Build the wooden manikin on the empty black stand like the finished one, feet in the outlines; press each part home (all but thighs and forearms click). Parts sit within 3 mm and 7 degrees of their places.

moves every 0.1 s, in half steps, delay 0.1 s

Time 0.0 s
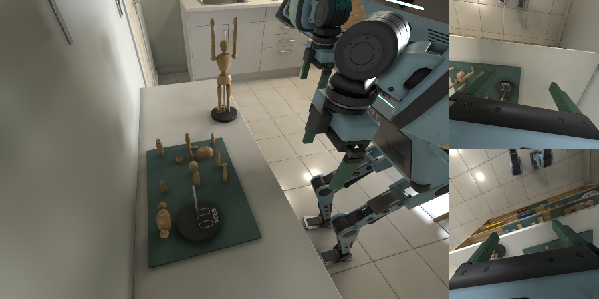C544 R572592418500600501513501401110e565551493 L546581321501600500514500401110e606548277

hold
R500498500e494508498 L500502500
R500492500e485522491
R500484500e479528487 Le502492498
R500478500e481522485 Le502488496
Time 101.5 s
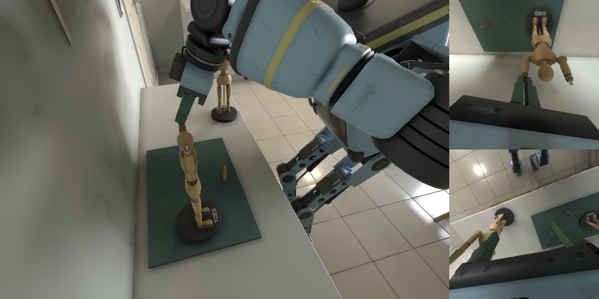C544 R520569438499600501513501401110e508549506 L477569340460592499501499400005e557537293

L502496502500500500510
hold
hold
hold
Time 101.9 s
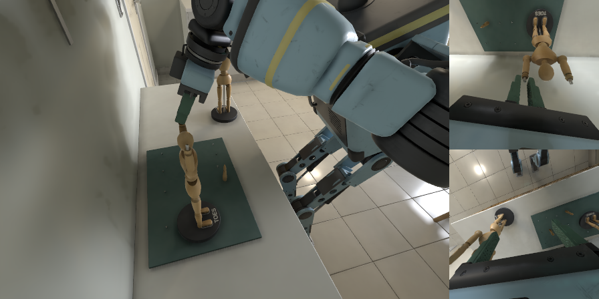C544 R520569438499600501513501401110e508548506 L477569340460592499501499400015e557537293

L498502498
hold
hold
hold
L502480502502500500500
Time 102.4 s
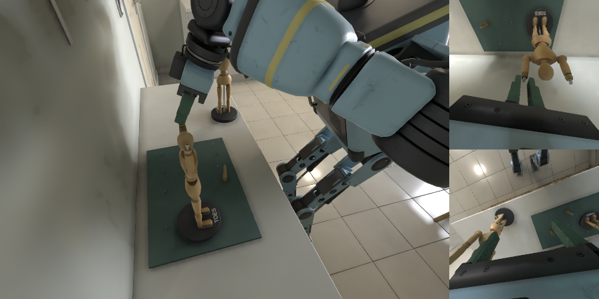C544 R520569438499600501513501401110e508549506 L477569340460592499501499400015e557537293

L504462504502500500517
L511466519
L518486537e499478510
L524516560e489488513
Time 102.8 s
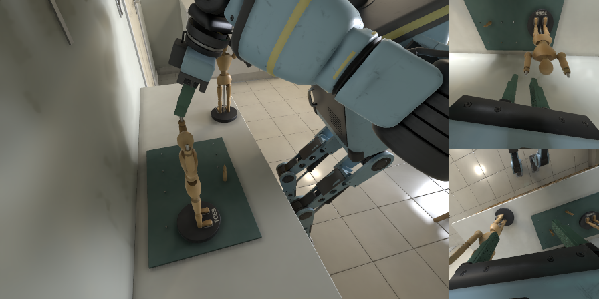C544 R520569438499600501513501401110e508549506 L478563343460592500500500400032e556533295

L525542576500502500500e479500517
L519562583500506500500
L509572581500510500500
L501576578500514500500
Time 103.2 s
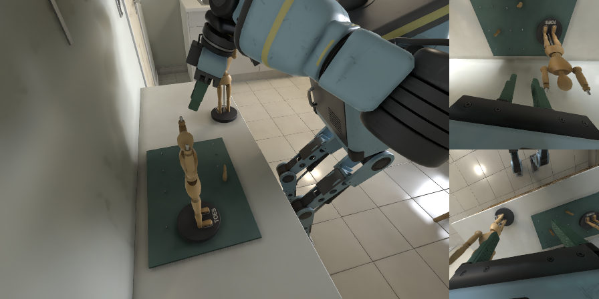C544 R520569438499600501513501401110e508549506 L483573359460591501498500400032e550535299

L493578574500518500500
L488580569500518500500
L482584567500518500500e458528537
L476584565500518500500
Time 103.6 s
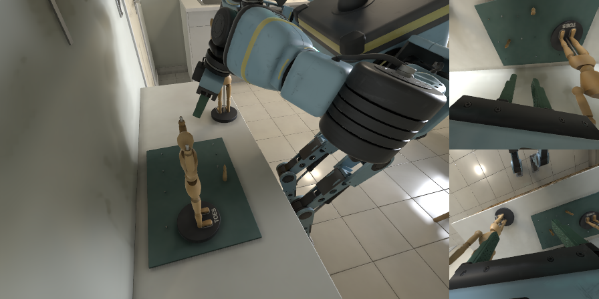C544 R520569438499600501513501401110e508549506 L481590374460592505486499401032e541541306

L472584560500516500500
L469586554502512500500
L465590548
L463590542500502500500
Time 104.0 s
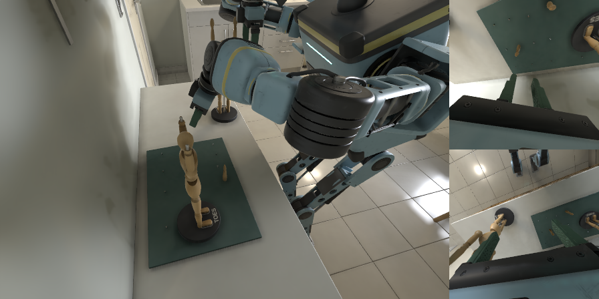C544 R520569438499600501513501401110e508549506 L474608387461592510475500403032e532551316

L466588538
L470582528
L477574519
L485562509
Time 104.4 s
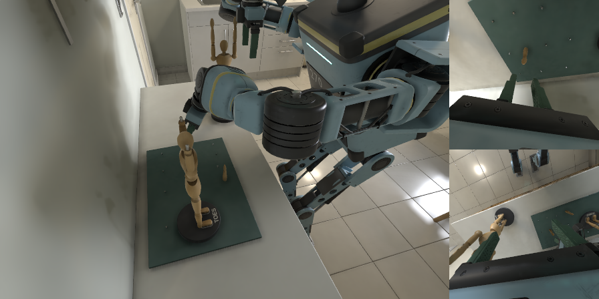C544 R520569438499600501513501401110e508549506 L468627394462592509475499403032e527561325

L494550506e495522514
L496528502
hold
hold
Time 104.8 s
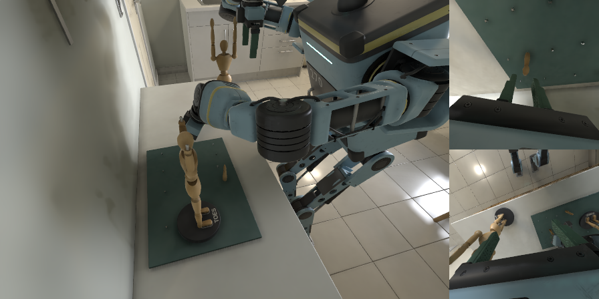C544 R520569438499600501513501401110e508549506 L466636395461592510475499403032e526564327

hold
hold
hold
L500520500
L500540500
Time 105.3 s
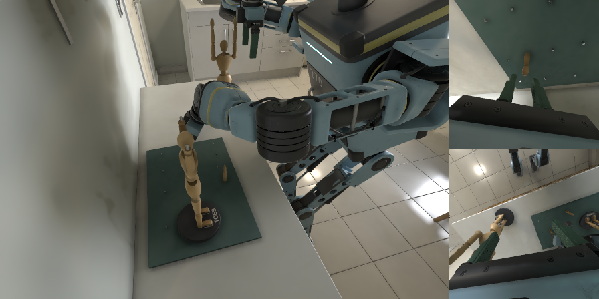C544 R520569438499600501513501401110e508549506 L466636395461592510475499403032e526564326

L500556500
L500558500
L500556500
L500550500
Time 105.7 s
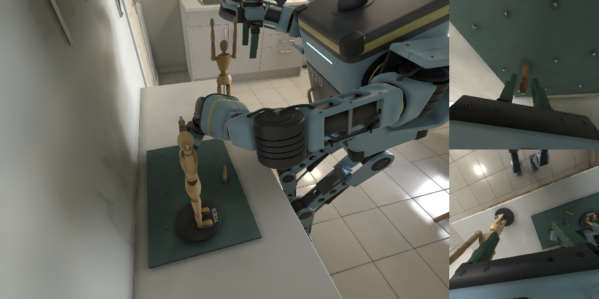C544 R520569438499600501513501401110e508549506 L466649395461592509475499403032e526572328

L500540500
L500530500500502500500
L500516498
hold
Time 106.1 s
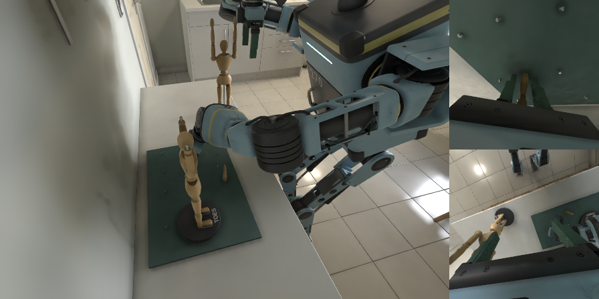C544 R520569438499600501513501401110e508549506 L466656395461592510474499403032e526576330

hold
L500500500500500500468
hold
hold
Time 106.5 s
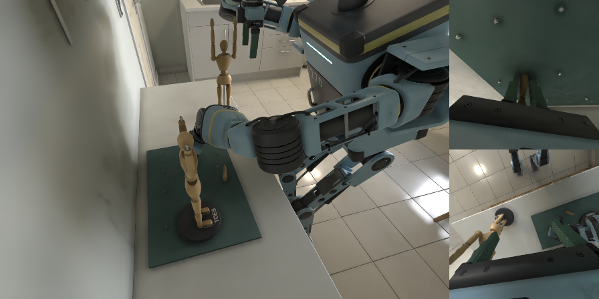C544 R520569438499600501513501401110e508549506 L466656395461592510474499403014e526576330

hold
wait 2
L500478500
L502454500
L504430496
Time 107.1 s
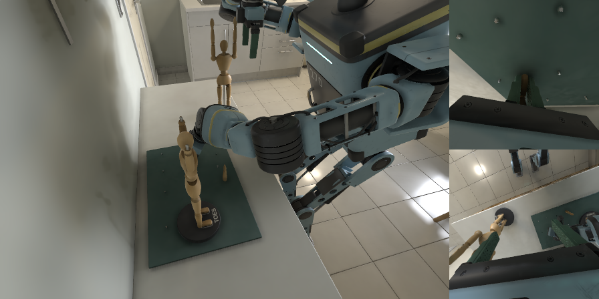C544 R520569438499600501513501401110e508549506 L466654395461592510474499403014e526575329

L510418495
L517406489
L523402483
L525398478e518438461
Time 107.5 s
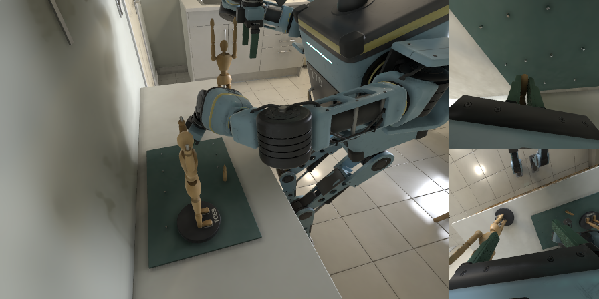C544 R520569438499600501513501401110e508549506 L469634393461592510474499403014e528562322

L530402472e522438461
L530404466
L530406462
L531406458
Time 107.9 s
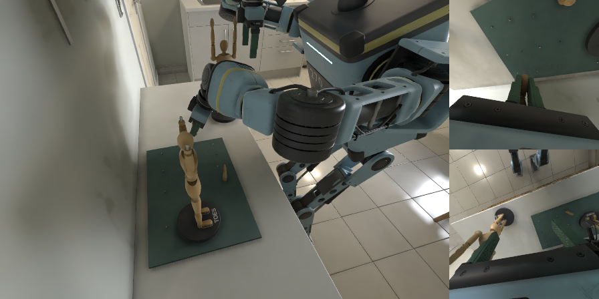C544 R520569438499600501513501401110e508549506 L474616388461591510474500403014e532552315

L531408454
L527410448
L521412445
L518414441500500500500e549462461
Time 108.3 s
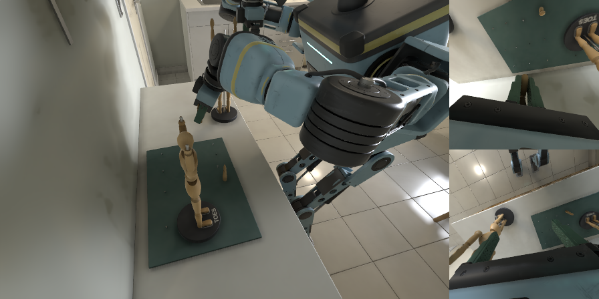C544 R520569438499600501513501401110e508549506 L481593376461592510474500403014e543542303

L512416435
L506420430
L499422428
L491430425
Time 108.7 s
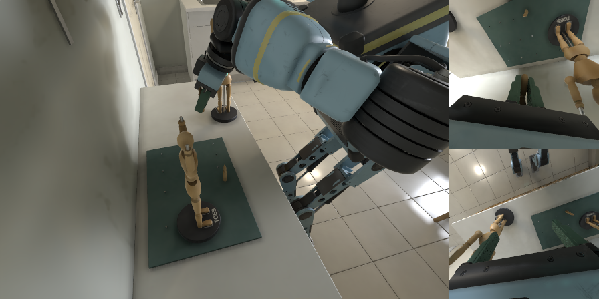C544 R520569438499600501513501401110e508549506 L484575362461592511474500403014e553537296

L481438423
L474452428
L472466436
L473488450e506498496
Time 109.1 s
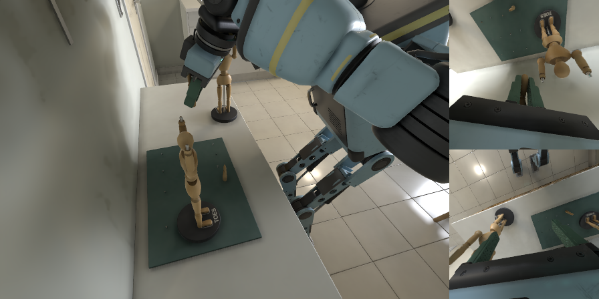C544 R520569438499600501513501401110e508549506 L480563346461592511474500403014e557536293

L476506464e504502496
L487510481
L496506494
hold
